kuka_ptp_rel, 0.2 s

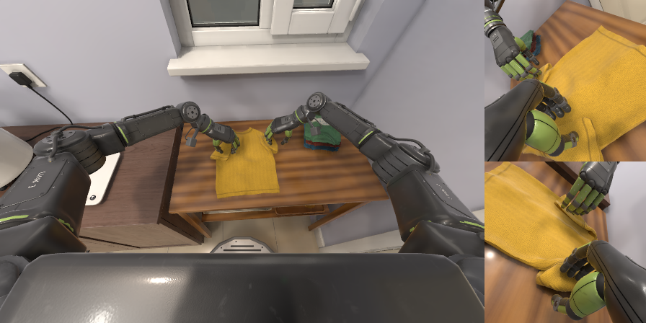R joints 60 32 -66 62 101 -67 -70, 550 -150 36, 0 3 -100, 6 100 3, 37, tips 15 21 124, 21 73 125, 4 73 126, -12 74 122, -28 76 109. L joints 68 32 -87 78 106 -52 -57, 499 64 42, 1 -4 -100, -1 100 -4, 31, tips 15 -24 124, 21 -70 125, 4 -69 125, -12 -70 122, -28 -72 109. Torso joints 422. Base. Head 0 57. Camera 94 0 597, 54 0 -84, 0 -100 0

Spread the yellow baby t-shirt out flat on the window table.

R: PTP_REL {A1 -0.82, A2 -0.17, A3 0.71, A4 -0.85, A5 0.67, A6 0.50, A7 -1.73}
R: GRIP(37.4)
R: SET_middle({middle_x 0.0, middle_y -0.9, middle_z -1.0})
R: SET_ring({ring_x 0.0, ring_y -3.9, ring_z 0.0})
R: SET_little({little_x -0.1, little_y -4.8, little_z 0.0})
L: PTP_REL {A1 -0.45, A2 -0.24, A3 0.03, A4 -0.46, A5 -0.10, A6 0.21, A7 -0.40}
